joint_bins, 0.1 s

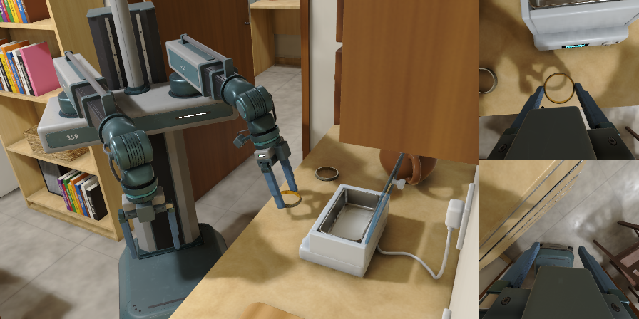R joints -14 75 128 0 -90 14, 636 -20 34, 0 0 -100, 0 -100 0, 80. L joints 10 38 38 -10 -76 37, 570 304 45, 21 22 -95, 71 -70 0, 64. Torso joints 626. Camera 1373 26 625, -85 18 -49, 25 96 -9

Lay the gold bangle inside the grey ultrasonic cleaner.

128 128 128 128 128 128 255 128 128 128 128 128 128 172 128
